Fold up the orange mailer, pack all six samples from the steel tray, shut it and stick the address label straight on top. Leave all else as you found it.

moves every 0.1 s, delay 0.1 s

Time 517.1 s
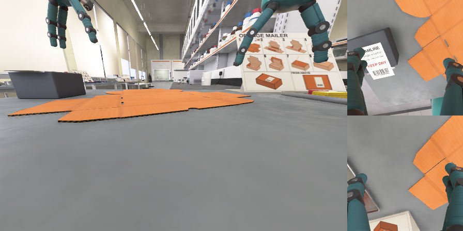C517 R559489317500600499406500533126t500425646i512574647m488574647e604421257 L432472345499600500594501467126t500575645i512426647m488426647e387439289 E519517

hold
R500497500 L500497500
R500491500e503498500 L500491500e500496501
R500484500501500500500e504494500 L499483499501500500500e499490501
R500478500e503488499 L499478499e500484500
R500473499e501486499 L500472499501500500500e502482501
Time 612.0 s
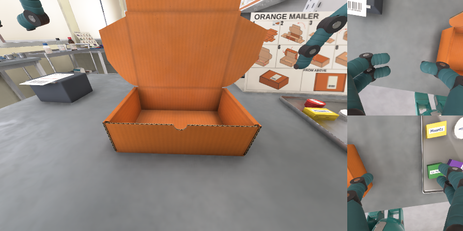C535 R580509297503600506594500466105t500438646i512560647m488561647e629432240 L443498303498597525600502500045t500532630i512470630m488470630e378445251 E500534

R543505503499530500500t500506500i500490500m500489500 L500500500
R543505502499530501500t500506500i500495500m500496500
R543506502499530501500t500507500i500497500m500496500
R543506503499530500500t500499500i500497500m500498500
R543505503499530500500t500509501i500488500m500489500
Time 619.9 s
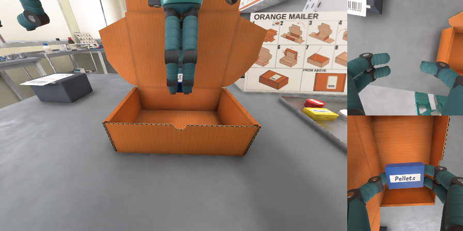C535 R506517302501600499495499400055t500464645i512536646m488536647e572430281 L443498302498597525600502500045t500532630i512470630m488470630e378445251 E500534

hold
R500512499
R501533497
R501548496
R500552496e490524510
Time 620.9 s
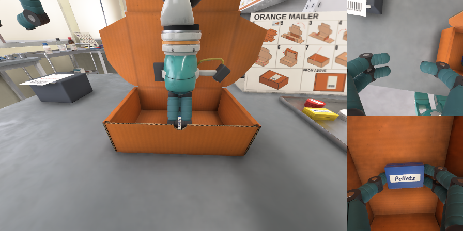C535 R507543299501600499495499400056t500462645i512536646m488536646e567443286 L443498302498597525600502500045t500532630i512470630m488470630e378444251 E500534

Rt500498500i500503500m500503500
Rt500497500i500504500m500504500
Rt500493500i500507500m500507500
Rt500494500i500505500m500505500
hold
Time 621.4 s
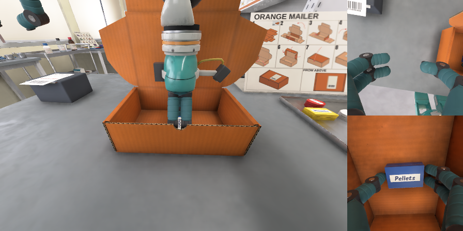C535 R507543299501600499495499400068t500457645i512542646m488542647e567442286 L443498302498597525600502500045t500532630i512470630m488470630e378444251 E500534

Rt500499500
Ri500501500m500501500
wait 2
R500477500
R501454500
R503445499
R509450498t500504500i500496500m500496500
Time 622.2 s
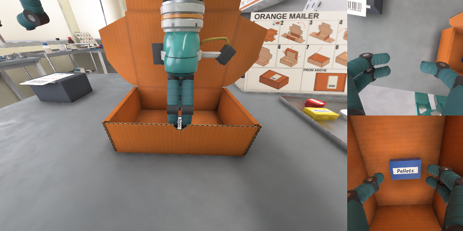C535 R507530300501600499495499400071t500455645i512544646m488544647e571433283 L443498302498597525600502500045t500532630i512470630m488470630e378444251 E500534

R525464498500501500500t500512500i500488500m500488500
R542481496500502500500t500512500i500488500m500488500
R551492495500505500500t500503500i500497500m500497500
R554497494500507499500t500502500i500498500m500498500e545493479
R554500494499508499500t500504500i500497500m500497500e543496477
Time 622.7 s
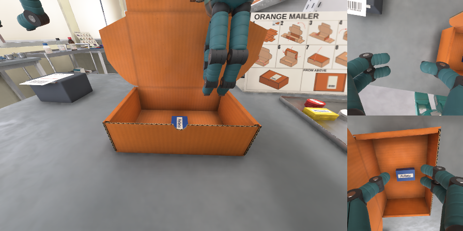C535 R526516297500600500490500401052t500465645i512534646m488534647e593426273 L443498303498597525600502500045t500532630i512470630m488470630e378444251 E500534

R553500495499508500500t500510498i500493499m500493499e544499474
R553501494500508500500t500502500i500498500m500498500
R554500494500508499500
R554499494500508499500
R554500493500507499500
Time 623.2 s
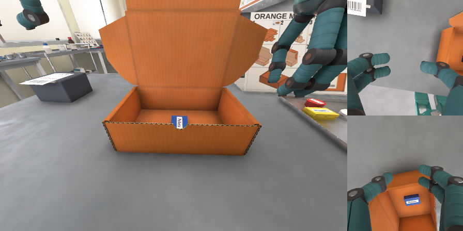C535 R556516294500600500474500403044t500469645i512530646m488531646e617428256 L443498302498597525600502500045t500532630i512470630m488470630e378444251 E500534

R553500492500507499500t500499500e533507462
R552500489499508499500e529507460
R552500487499508500500e528511457
R553500485500508500500e525513454
R552500484500508499500
